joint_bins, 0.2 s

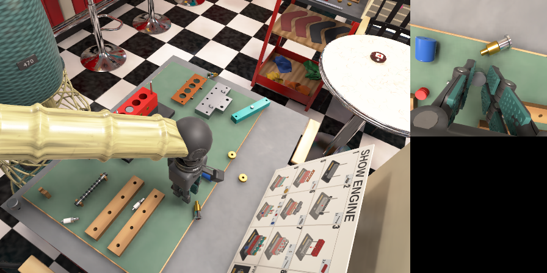R joints 117 18 53 89 119 65 56, 803 -12 58, 0 0 -100, -1 -100 0, 21. Torso joints 558. Base. Camera 970 -283 724, -27 54 -80, 82 56 10

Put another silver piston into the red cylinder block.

131 129 129 129 130 131 128 0 128 128 128 128
